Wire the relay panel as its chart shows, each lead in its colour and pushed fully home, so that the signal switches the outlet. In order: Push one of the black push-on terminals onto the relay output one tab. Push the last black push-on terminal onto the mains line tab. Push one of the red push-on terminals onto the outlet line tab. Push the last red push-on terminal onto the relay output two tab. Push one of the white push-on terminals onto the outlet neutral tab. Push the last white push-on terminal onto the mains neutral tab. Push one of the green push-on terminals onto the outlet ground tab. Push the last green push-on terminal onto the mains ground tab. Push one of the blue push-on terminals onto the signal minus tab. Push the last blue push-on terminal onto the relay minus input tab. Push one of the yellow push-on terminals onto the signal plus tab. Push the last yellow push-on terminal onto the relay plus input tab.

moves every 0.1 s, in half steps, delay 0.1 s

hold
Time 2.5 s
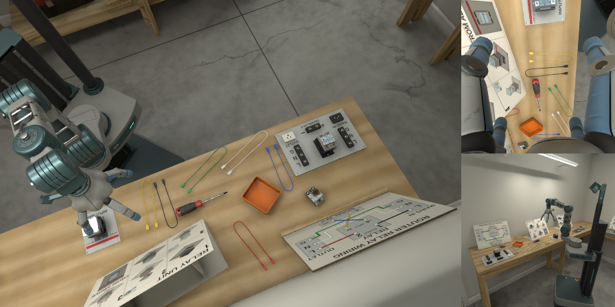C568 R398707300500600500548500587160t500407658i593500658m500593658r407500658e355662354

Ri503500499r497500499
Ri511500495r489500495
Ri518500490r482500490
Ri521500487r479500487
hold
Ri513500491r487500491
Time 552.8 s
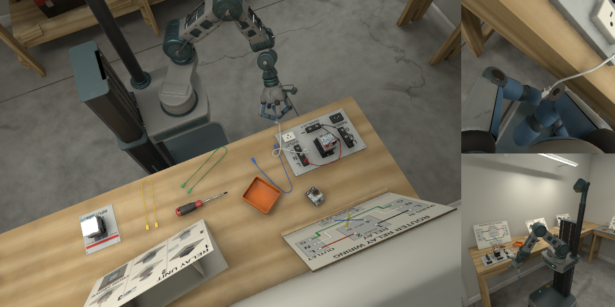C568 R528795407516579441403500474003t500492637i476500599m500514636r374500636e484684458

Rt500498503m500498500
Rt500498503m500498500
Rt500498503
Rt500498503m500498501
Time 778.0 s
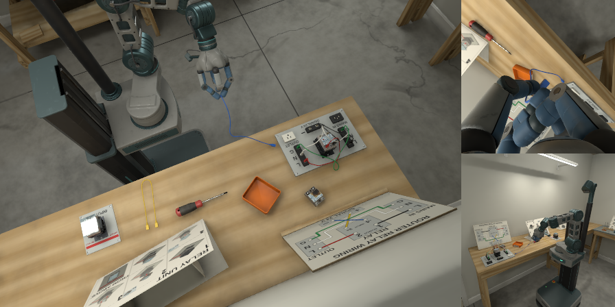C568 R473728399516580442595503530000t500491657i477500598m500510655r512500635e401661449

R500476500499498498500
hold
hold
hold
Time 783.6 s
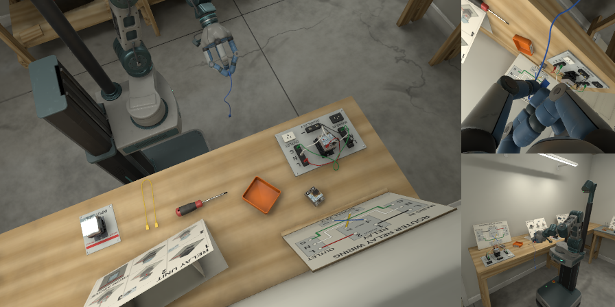C568 R482724418532558426594490533000t500491657i477500598m500510655r512500635e404663455

R533556494498502504500e548520518
R532556492501502504500e550520514
R535552490500502503500
R536550487500502503500
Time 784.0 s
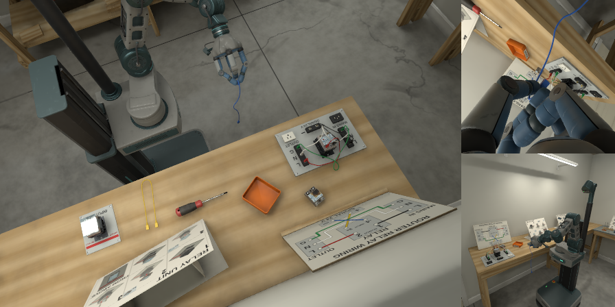C568 R490736416529559424595493531000t500491657i477500598m500510655r512500635e415667459

R536546487498500501500
R536542484497500500500
R539538482
R539536482499498498500
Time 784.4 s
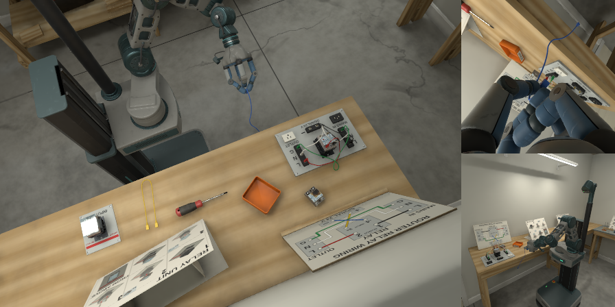C568 R497745413527557423595495530000t500491657i477500598m500510655r512500635e426671461

R538536480496500498500
R538536480
R536534481
R533530484499498498500
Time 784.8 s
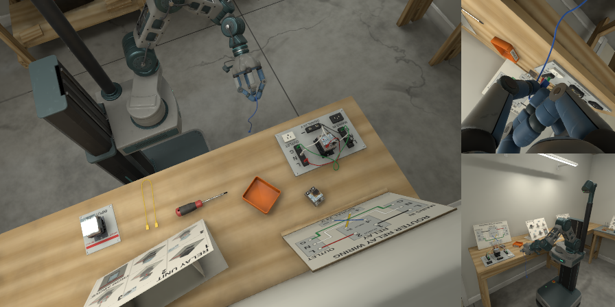C568 R505753409527556422595495529000t500491657i477500598m500510655r512500635e436676461

R524524489
R517516492499498498500
R509506495499500498500
R502502499
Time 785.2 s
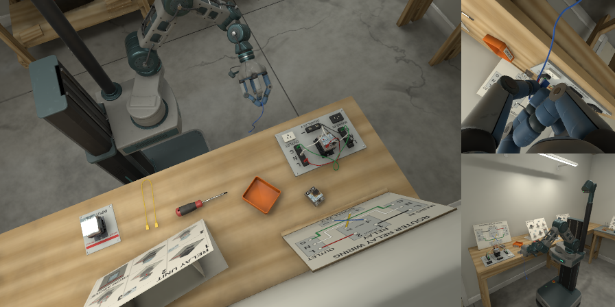C568 R510758407528555421595494530000t500491657i477500598m500510655r512500635e443680461

hold
hold
hold
hold
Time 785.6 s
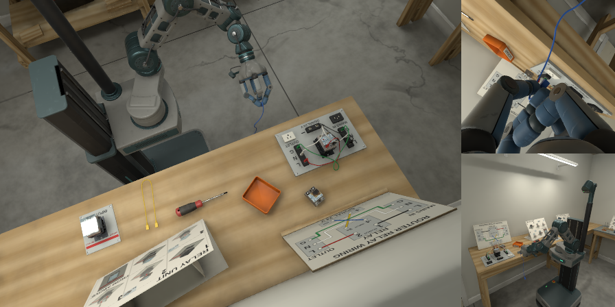C568 R510758407528554421595494530000t500491657i477500598m500510655r512500635e443680461

hold
hold
hold
hold
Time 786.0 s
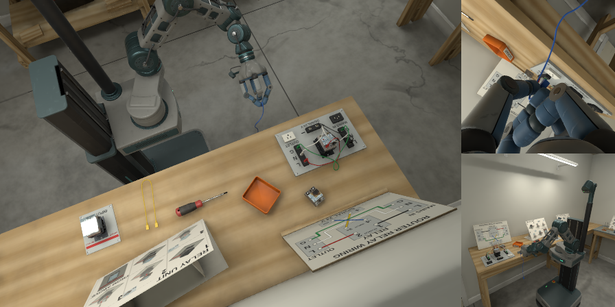C568 R510758407528555421595494530000t500491657i477500598m500510655r512500635e443680461

hold
hold
hold
hold
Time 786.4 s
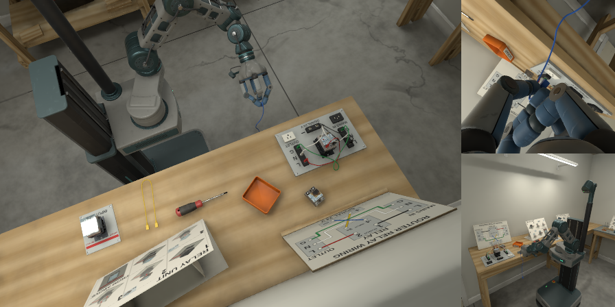C568 R510758407528555421595494530000t500491657i477500598m500510655r512500635e443680461

hold
hold
hold
hold
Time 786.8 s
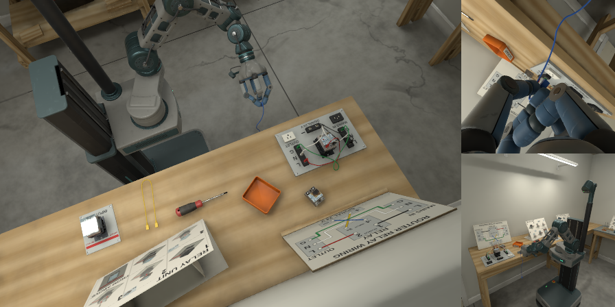C568 R510758407528555421595494530000t500491657i477500598m500510655r512500635e443680461

hold
hold
hold
hold
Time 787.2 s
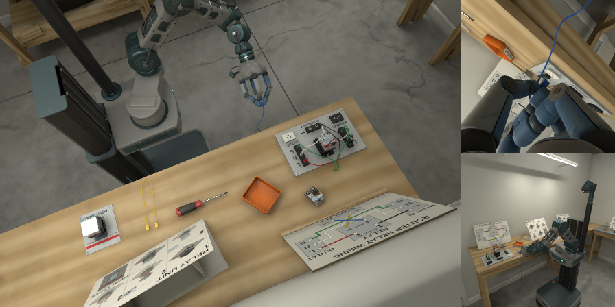C568 R510758407528555421595494530000t500491657i477500598m500510655r512500635e443680461

hold
hold
hold
hold
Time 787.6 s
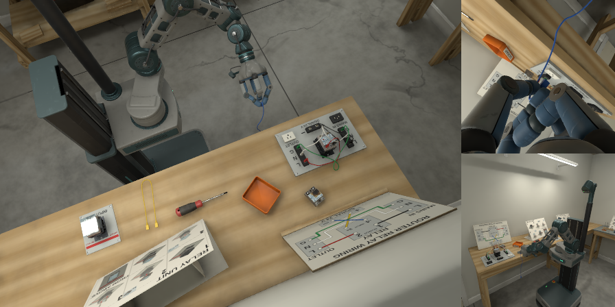C568 R510758407528555421595494530000t500491657i477500598m500510655r512500635e443680461

hold
hold
hold
hold
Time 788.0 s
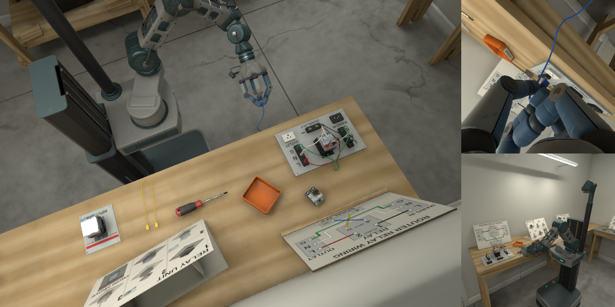C568 R510758407528555421595494530000t500491657i477500598m500510655r512500635e443680461

hold
hold
hold
hold
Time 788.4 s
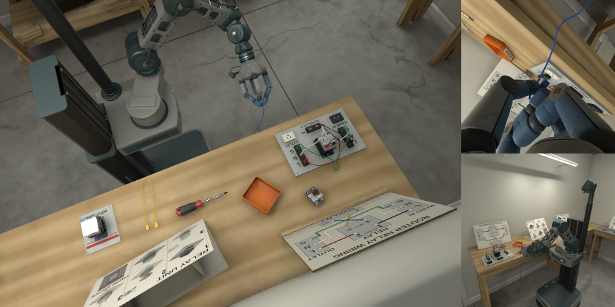C568 R510758407528555421595494530000t500491657i477500598m500510655r512500635e443680461

hold
R506500495
R511500491497500500500
R520500484
R528500480496500498500
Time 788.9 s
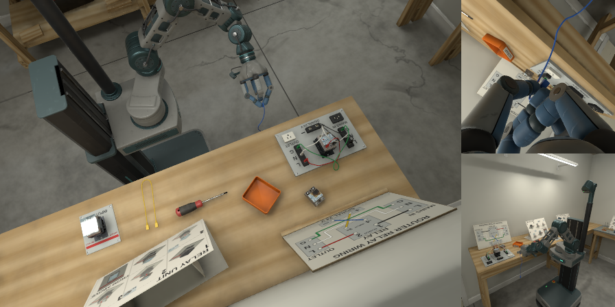C568 R511758406528554421595494530000t500491657i477500598m500510655r512500635e444680461

R538500477496500498500
R542502479494500499500
R546502484494500499500
R551500490494498499500
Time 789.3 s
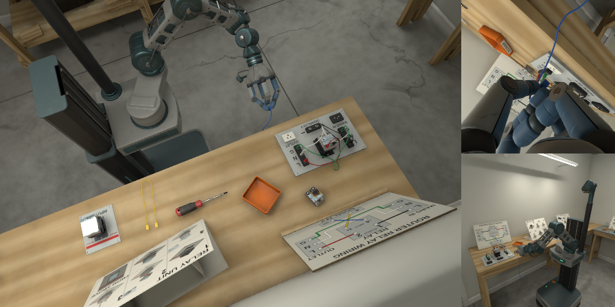C568 R518758401528551419595494530000t500491657i477500598m500510655r512500635e451683459

R556500496
R560502501496500501500e541536503
R561502503496500501500e544538504
R560502501496500501500
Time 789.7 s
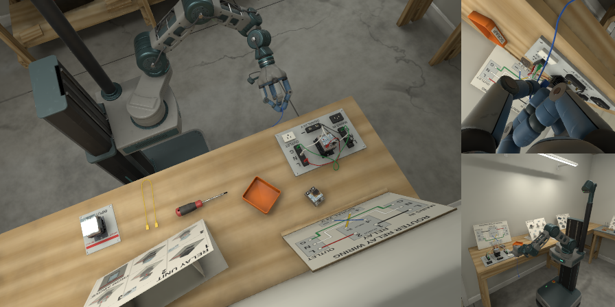C568 R530758400528549417595496530000t500491657i477500598m500510655r512500635e460689459

R558504492497498502500
R553506486497498502500
R549506479497498502500
R546506471498500504500
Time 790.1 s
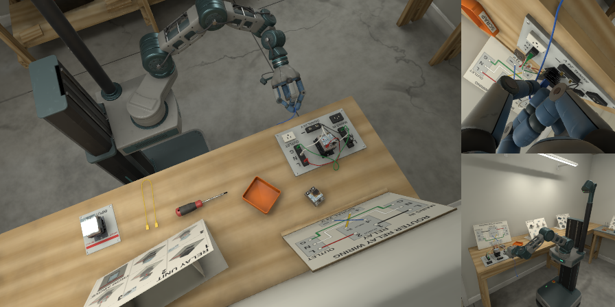C568 R542759399527547416595498530000t500491657i477500598m500510655r512500635e470695458

R545508467498500504500
R542508466498498504500
R538510470498498504500
R531512475498500504500
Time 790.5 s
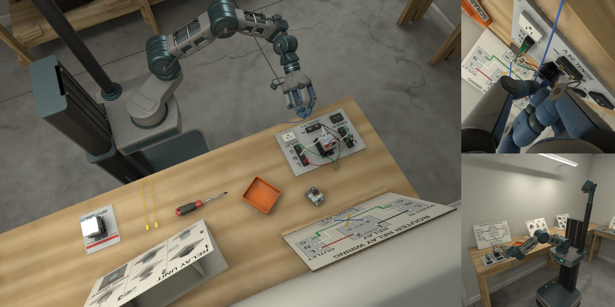C568 R551760393526547416595502530000t500491657i477500598m500510655r512500635e479701454

R522518483
R511524488
R507524492
R507522492
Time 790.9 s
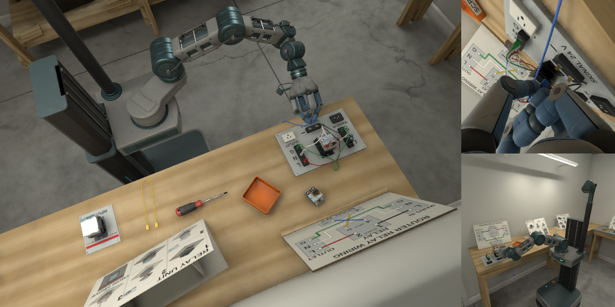C568 R556764389524547415595504530000t500491657i477500598m500510655r512500635e485705451

R503516495500498500500
R502510496
R500504500
hold
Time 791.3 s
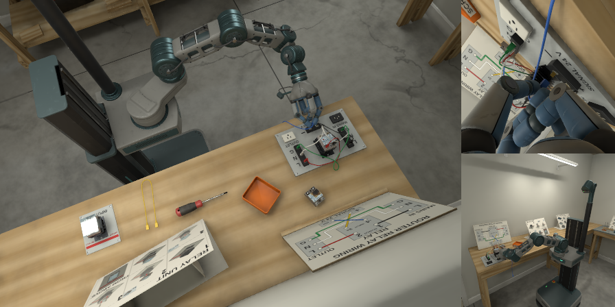C568 R557767388525547415595504531000t500491657i477500598m500510655r512500635e486707450

hold
hold
hold
hold
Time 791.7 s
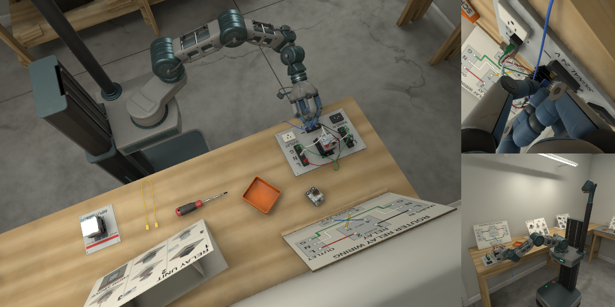C568 R557768388525547415595504531000t500491657i477500598m500510655r512500635e486707450

hold
hold
hold
hold
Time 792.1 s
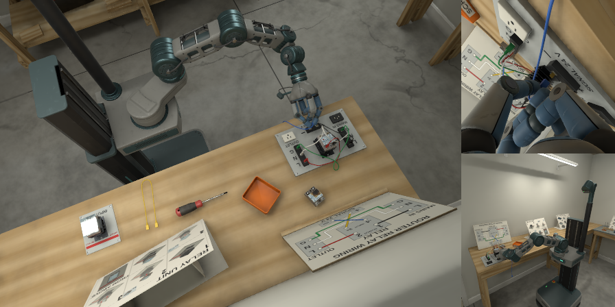C568 R557768388525547415595504531000t500491657i477500598m500510655r512500635e486707450

hold
hold
hold
hold
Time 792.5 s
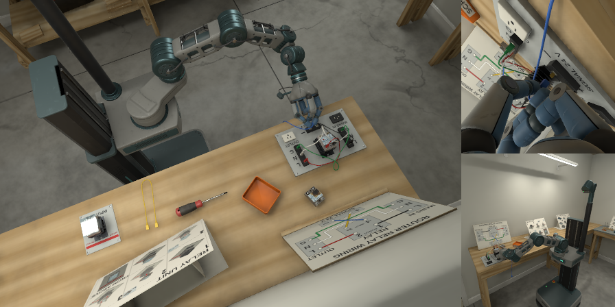C568 R557768388525547415595504531000t500491657i477500598m500510655r512500635e486707450

R498502501
R497506502502498499500
R497506502
R498504501
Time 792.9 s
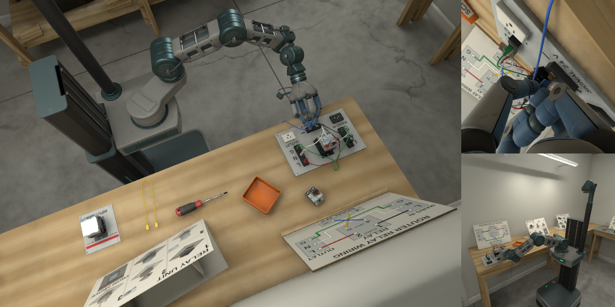C568 R557769388526547416595503531000t500491657i477500598m500510656r512500635e485707450

hold
hold
R500500500
hold
hold
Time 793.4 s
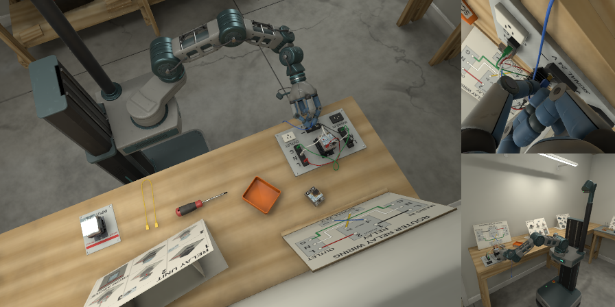C568 R557769388526547416595503532000t500491657i477500598m500510656r512500635e485707450

R500500497
R502500496
R502502496
R500504500
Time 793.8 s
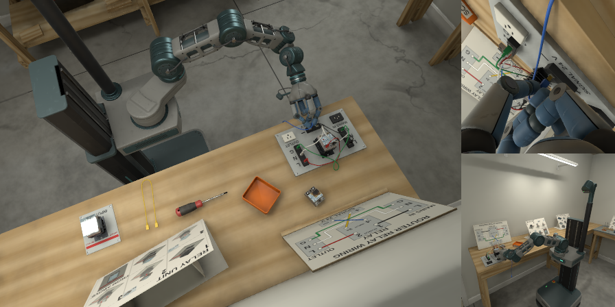C568 R557769388526547416595503531000t500491657i477500598m500510656r512500635e485707450

hold
R500504500
R502506499t500499500
R500508500t500499501
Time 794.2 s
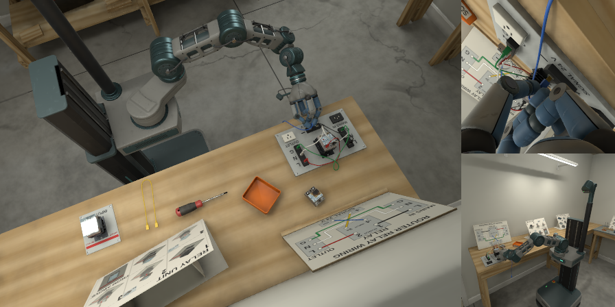C568 R557770388526547416595503531000t500491657i477500598m500510656r512500635e485708450

R500508500
R500508500t500504499
Rt500508497
Rt500512495
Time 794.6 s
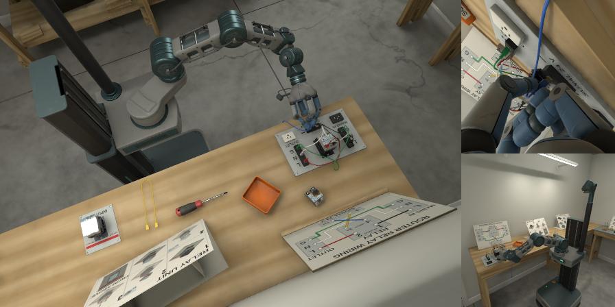C568 R557770388527547416595503531001t500486659i477500598m500506654r512500635e486708450

hold
hold
R507506499496508514500t500504497
R510508500493514523500t500506495
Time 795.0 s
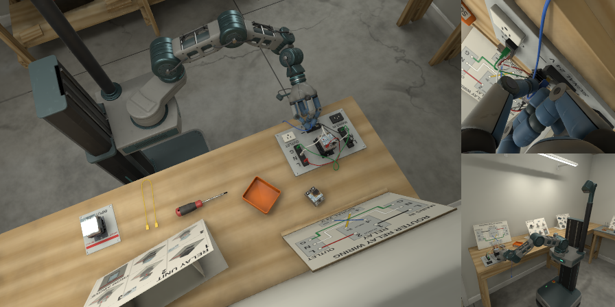C568 R557770388526547416595503531000t500488659i477500598m500507654r512500635e486708450

R509510498495512517500t500508494
R500510500t500511492
R497512500t500514492
R499516498t500516492
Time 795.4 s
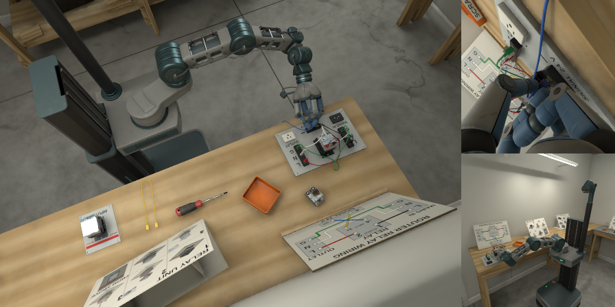C568 R558771388516546413596513524000t500488657i477500598m500507654r512500635e493717449

R500518497
R499520498
Rt500501501
hold
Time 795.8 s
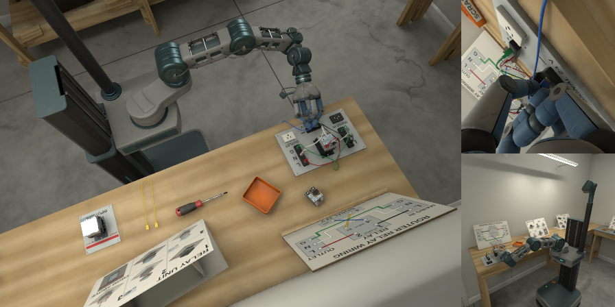C568 R558772388516545412596513524000t500490657i477500598m500509655r512500635e493718449

Rt500502501
Rt500506499
Rt500510497
R500512497t500512494
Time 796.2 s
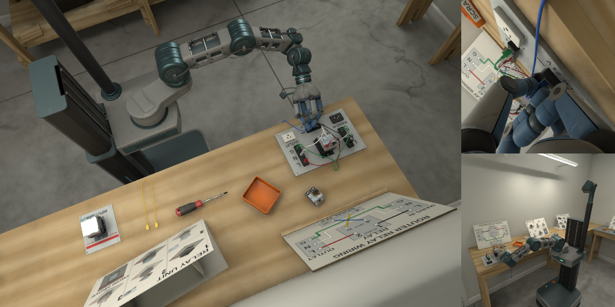C568 R558772388516545412596513524001t500487660i477500598m500507654r512500635e493718450

R500514497
R502516499
R502518499
Rt500503497
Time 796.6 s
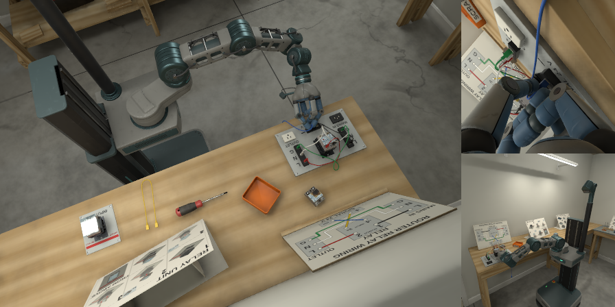C568 R558772388516545412596513524000t500489659i477500598m500508654r512500635e493718450

Rt500505495
R500514497t500505494
R500506497t500510492
R499502498t500514492
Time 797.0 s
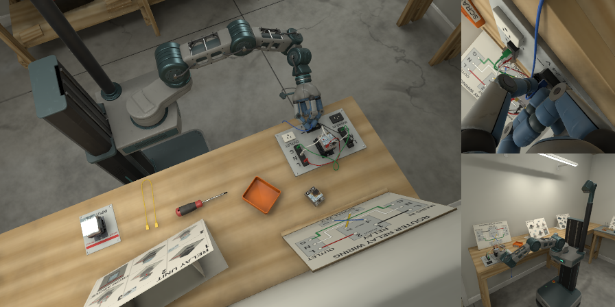C568 R558772388516545412596513524001t500487658i477500598m500506653r512500635e493718450

R499498498t500517493
R499498498
R499498498
R500498500
